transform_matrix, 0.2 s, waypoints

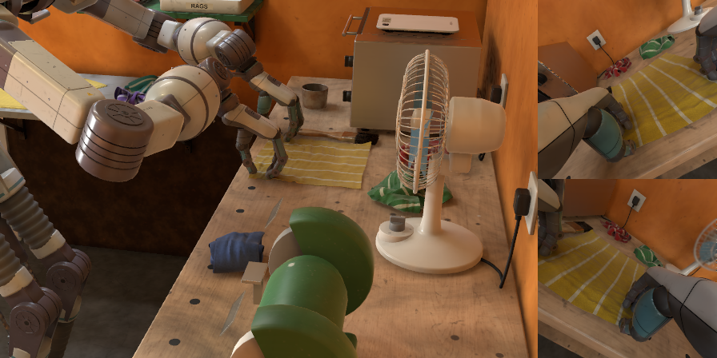R 634 49 871, 3 0 -100, 100 0 3, 22, tips 22 39 152, 30 80 154, 6 82 154. L 639 280 871, 4 -1 -100, -100 1 -4, 21, tips 21 -37 153, 30 -79 154, 6 -76 154. Base. Camera 956 -1598 1614, -16 89 -42, 98 18 1
right matrix: 0.003 1.000 0.029 0.634 1.000 -0.003 -0.003 0.049 -0.003 0.029 -1.000 0.871; gripper: 0.022; thumb: 0.022 0.039 0.152; index: 0.030 0.080 0.154; middle: 0.006 0.082 0.154
left matrix: -0.007 -0.999 0.039 0.639 -1.000 0.006 -0.011 0.280 0.011 -0.039 -0.999 0.871; gripper: 0.021; thumb: 0.021 -0.037 0.153; index: 0.030 -0.079 0.154; middle: 0.006 -0.076 0.154
base: 0.000 0.000 0.000

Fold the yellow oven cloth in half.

right matrix: 0.003 1.000 0.031 0.637 1.000 -0.003 -0.003 0.048 -0.003 0.031 -1.000 0.870; gripper: 0.021; thumb: 0.022 0.039 0.154; index: 0.030 0.078 0.155; middle: 0.006 0.079 0.155
left matrix: -0.007 -0.999 0.042 0.642 -1.000 0.006 -0.010 0.280 0.010 -0.042 -0.999 0.869; gripper: 0.013; thumb: 0.021 -0.041 0.153; index: 0.030 -0.075 0.154; middle: 0.006 -0.072 0.154
